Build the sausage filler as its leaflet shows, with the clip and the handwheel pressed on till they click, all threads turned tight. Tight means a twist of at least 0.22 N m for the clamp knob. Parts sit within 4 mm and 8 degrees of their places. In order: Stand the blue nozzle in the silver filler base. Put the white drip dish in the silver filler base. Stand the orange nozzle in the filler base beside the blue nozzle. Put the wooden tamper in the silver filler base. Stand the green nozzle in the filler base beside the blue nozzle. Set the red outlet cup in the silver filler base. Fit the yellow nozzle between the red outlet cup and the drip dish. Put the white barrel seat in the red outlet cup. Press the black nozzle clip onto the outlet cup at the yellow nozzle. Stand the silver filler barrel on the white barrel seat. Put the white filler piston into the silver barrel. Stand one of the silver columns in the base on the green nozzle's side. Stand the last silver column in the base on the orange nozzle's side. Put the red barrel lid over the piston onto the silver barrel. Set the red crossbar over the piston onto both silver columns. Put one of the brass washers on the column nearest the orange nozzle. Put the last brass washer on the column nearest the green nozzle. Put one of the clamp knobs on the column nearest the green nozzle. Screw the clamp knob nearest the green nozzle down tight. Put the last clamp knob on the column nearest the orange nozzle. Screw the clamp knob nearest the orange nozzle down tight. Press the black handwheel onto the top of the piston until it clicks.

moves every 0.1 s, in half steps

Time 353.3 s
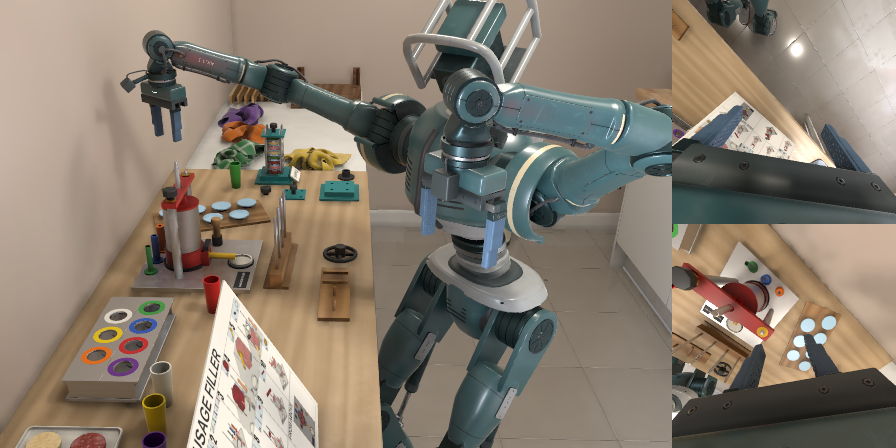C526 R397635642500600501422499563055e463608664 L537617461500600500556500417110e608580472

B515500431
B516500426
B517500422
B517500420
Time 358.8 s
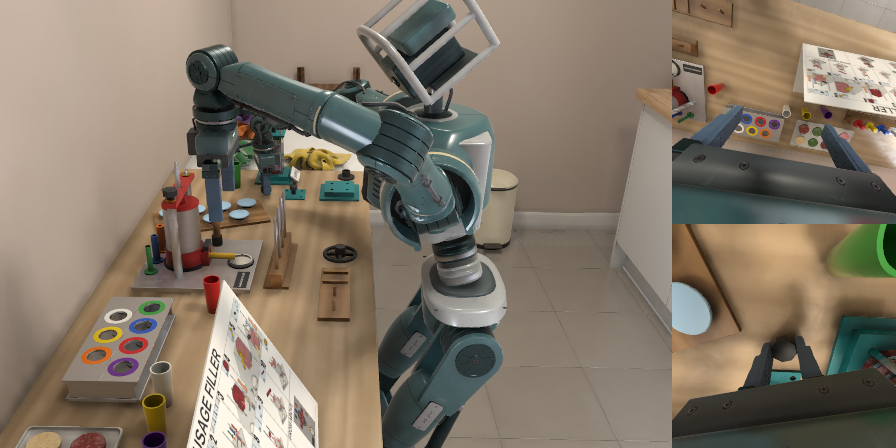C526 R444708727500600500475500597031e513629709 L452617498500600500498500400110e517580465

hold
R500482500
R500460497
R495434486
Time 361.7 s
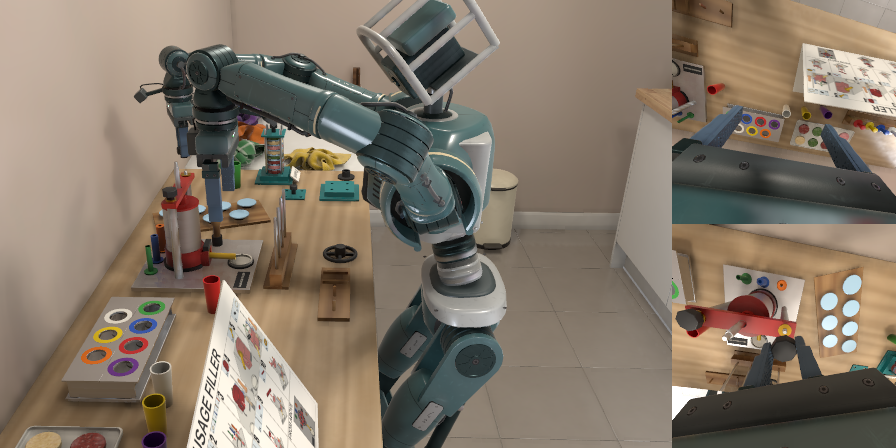C526 R406643632499600500464500593031e473603664 L452617498500600500498500400110e517580465

hold
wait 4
R499516502
R499532502
R499540502
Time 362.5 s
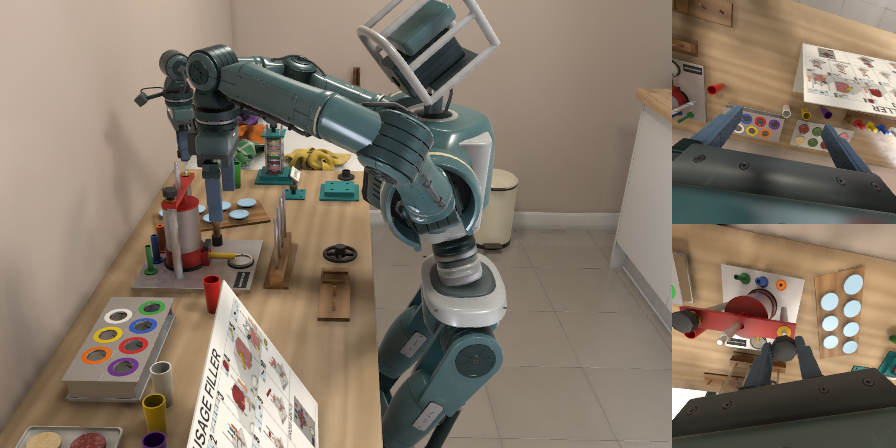C526 R406646632499600500465500594031e473604665 L452617498500600500498500400110e517580465

R500536500499498502500
R500522500
hold
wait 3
R500502500
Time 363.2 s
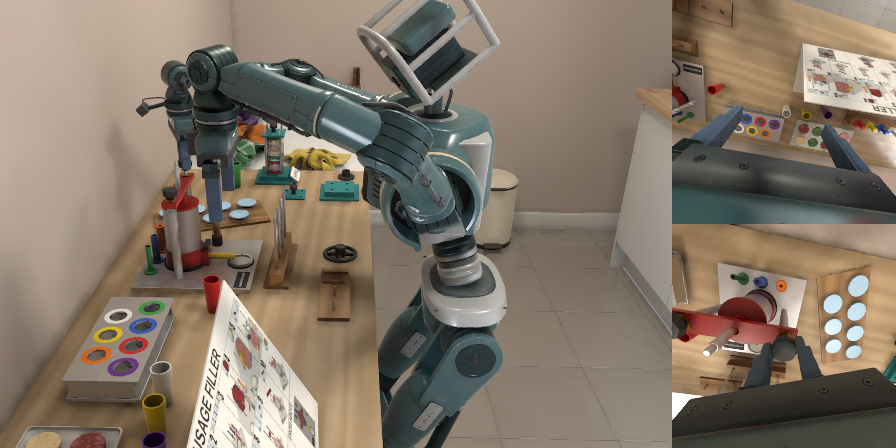C526 R406651632499600499464500593031e473607667 L452617498500600500498500400110e517580465

R500506500500502500500
R500510500
R500512500
R500510500
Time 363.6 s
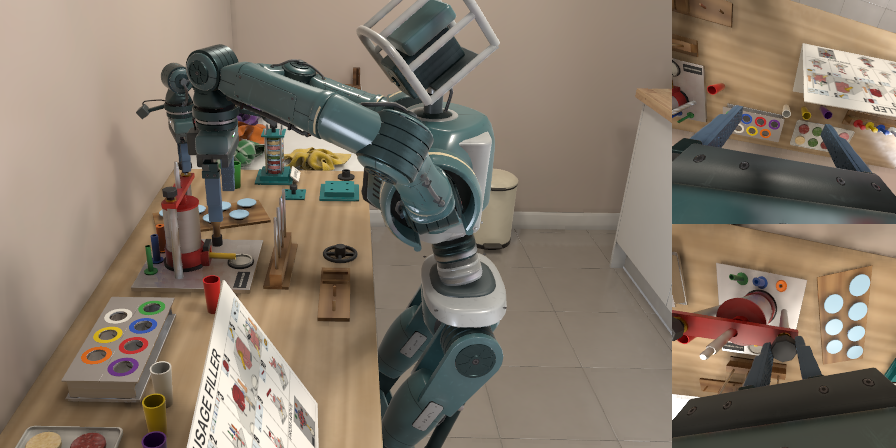C526 R406653632499600499465500594031e473608667 L452617498500600500498500400110e517580465

hold
hold
hold
R502506501500544500500
R502506501500586500500e502494501
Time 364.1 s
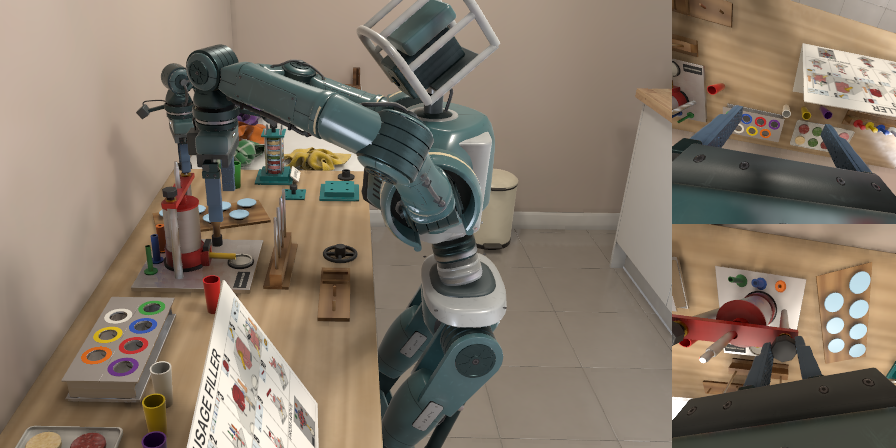C526 R406653632499600499476500597031e473607667 L452617498500600500498500400110e517580465

R502506501500602500500
R502506501500604500500
R502506501498608499500
R502506501498606499500
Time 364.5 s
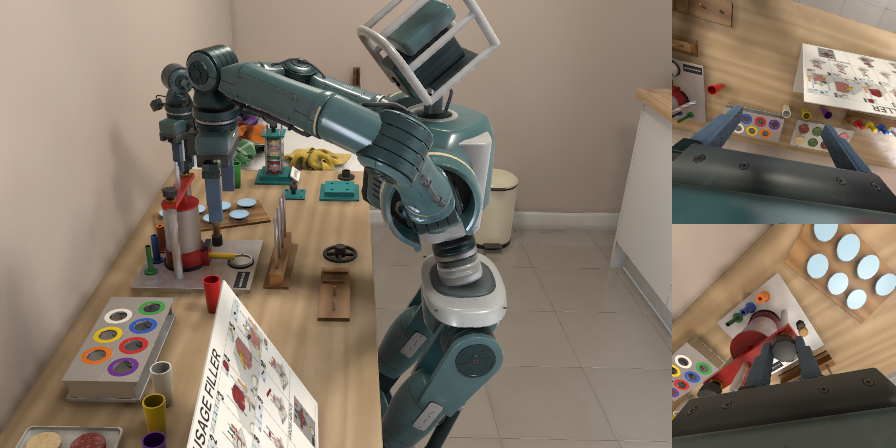C526 R406653632498600500550501587031e473606667 L452617498500600500498500400110e517580465

R502506501498604499500e503492500
R502506501498606499500
R502506501497606500500
R502506501497606500500
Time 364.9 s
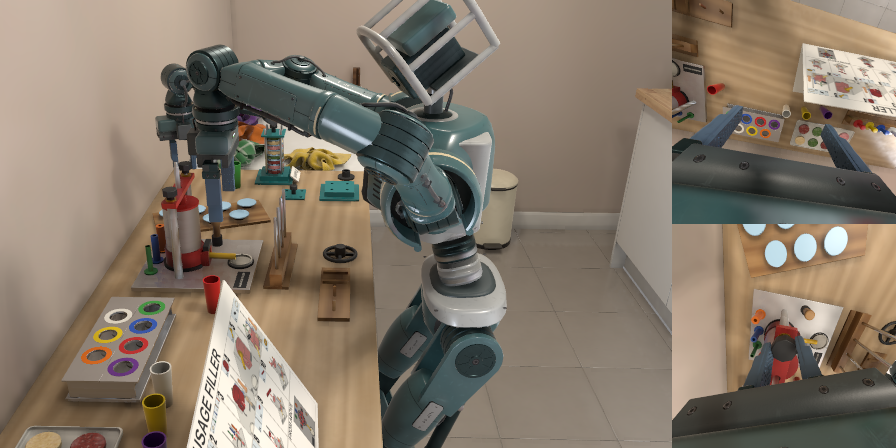C526 R406653632499600500596501529031e473604666 L452617498500600500498500400110e517580465

R502506501497606500500
R502506501497608500500
R500506500498608499500
R502506501500598500510
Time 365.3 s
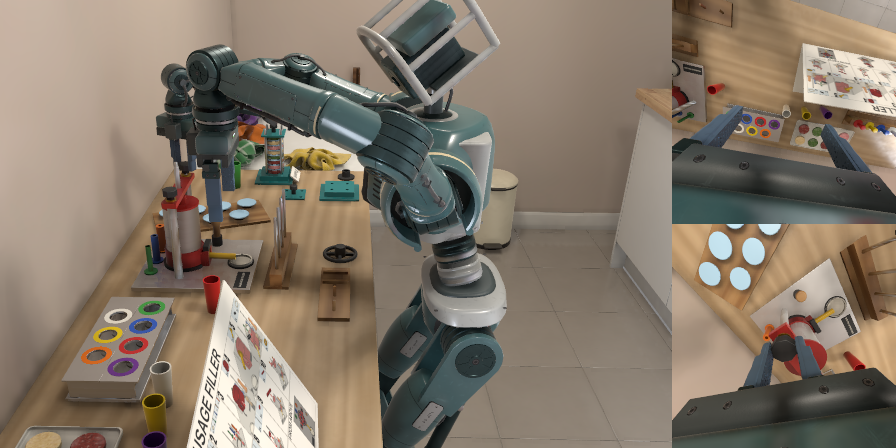C526 R406653632499600500588501453031e474603666 L452617498500600500498500400110e517580465

R502506501500562500500
hold
hold
R500498500500494500500
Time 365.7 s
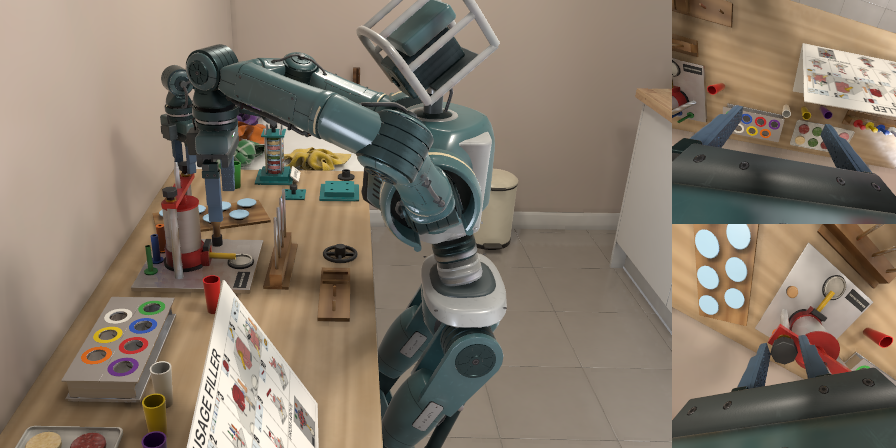C526 R406654633499600500572501431041e474603666 L452617498500600500498500400110e517580465

R498500499500456500500e501496498
R498500499500416500500
R500500500500398500500
R502500501500396500500
